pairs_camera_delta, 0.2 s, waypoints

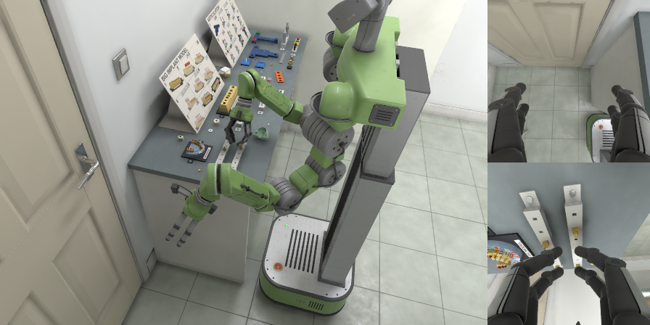R -31 -88 1498, -21 94 29, 94 28 -22, 18, tips 19 -17 147, 18 17 147, -18 17 147, -18 -16 146. L -179 173 1089, -47 52 71, 26 -68 68, 126, tips 18 74 147, 18 -74 147, -18 -74 147, -18 74 147. Base. Camera 1085, 3 -70 -71

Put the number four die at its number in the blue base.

R: position x=+14 y=+9 z=+11 rotation rx=+0.2 ry=-3.5 rz=-3.7 grip=+1 thumb thumb_x=+0 thumb_y=-1 thumb_z=+0 index index_x=+0 index_y=+0 index_z=+0 middle middle_x=+0 middle_y=+0 middle_z=+0 ring ring_x=+0 ring_y=+0 ring_z=+0 | L: position x=+0 y=+0 z=+0 | base forward=+0 left=+0 turn_left=+0.0
